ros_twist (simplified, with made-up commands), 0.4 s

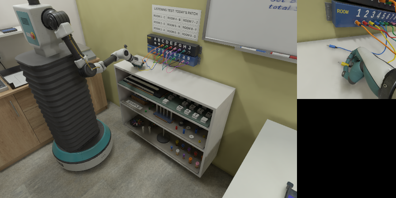R 496 -382 856, 38 25 -89, 64 -76 6, 0, tips 19 35 105, 19 56 108, 7 44 67, -10 41 59, -21 40 54. Base. Camera -637 -1296 1549, 66 48 -58, 57 -82 -3

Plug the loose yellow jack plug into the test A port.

twist: {linear: {x: 0.031, y: 0.033, z: 0.111}, angular: {x: 0.05, y: -0.04, z: -0.19}}
gripper: {position: 0.000}
thumb: {thumb_x: 0.002, thumb_y: 0.010, thumb_z: -0.008}
index: {index_x: 0.001, index_y: -0.010, index_z: -0.006}
middle: {middle_x: 0.000, middle_y: 0.001, middle_z: -0.005}
ring: {ring_x: -0.002, ring_y: 0.002, ring_z: -0.003}
little: {little_x: -0.001, little_y: 0.003, little_z: -0.006}
cmd_vel: {linear: {x: 0.000, y: 0.000}, angular: {z: 0.000}}
